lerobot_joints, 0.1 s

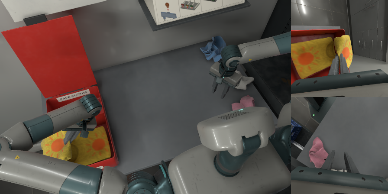R joints 109 53 -111 133 -86 78 -43, 451 -246 143, 1 0 -100, 86 50 0, 39. L joints 121 63 -131 134 -103 105 -113, 428 482 164, 0 59 -81, 0 81 59, 6. Torso joints 634. Base. Camera -87 232 1126, 54 -12 -83, -30 -95 -6
{"right_j1.pos": 109.1, "right_j2.pos": 52.5, "right_j3.pos": -111.3, "right_j4.pos": 132.8, "right_j5.pos": -86.0, "right_j6.pos": 77.9, "right_j7.pos": -42.5, "right_grip.pos": 31, "left_j1.pos": 121.1, "left_j2.pos": 62.8, "left_j3.pos": -131.2, "left_j4.pos": 134.5, "left_j5.pos": -103.1, "left_j6.pos": 104.5, "left_j7.pos": -112.6, "left_grip.pos": 5, "t1.pos": 633.8, "forward.pos": 0.0, "left.pos": 0.0, "turn_left.pos": 0.0}

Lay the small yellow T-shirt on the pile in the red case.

{"right_j1.pos": 109.1, "right_j2.pos": 52.6, "right_j3.pos": -111.3, "right_j4.pos": 132.8, "right_j5.pos": -86.0, "right_j6.pos": 77.9, "right_j7.pos": -42.5, "right_grip.pos": 31, "left_j1.pos": 120.6, "left_j2.pos": 61.9, "left_j3.pos": -130.9, "left_j4.pos": 134.5, "left_j5.pos": -102.7, "left_j6.pos": 104.3, "left_j7.pos": -111.7, "left_grip.pos": 4, "t1.pos": 633.9, "forward.pos": 0.1, "left.pos": 0.0, "turn_left.pos": 0.0}
